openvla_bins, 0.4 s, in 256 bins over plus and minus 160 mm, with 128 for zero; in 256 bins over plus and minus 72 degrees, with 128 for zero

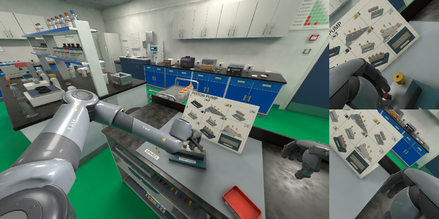R 444 190 377, 0 85 52, 40 -48 78, 57, tips 17 10 124, 27 83 125, 6 84 125, -16 84 121. L 155 195 589, 5 82 56, -67 45 -59, 13, tips 17 -31 124, 25 -62 124, 6 -60 125, -13 -40 66. Base. Camera 583, 0 -85 -52

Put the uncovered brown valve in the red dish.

128 128 128 128 128 128 152 128 128 128 128 128 128 128 128 128 128 128 128 128 129 129 128 128 128 3 128 124 128 128 132 128 128 133 128 128 128 128 128 128 128
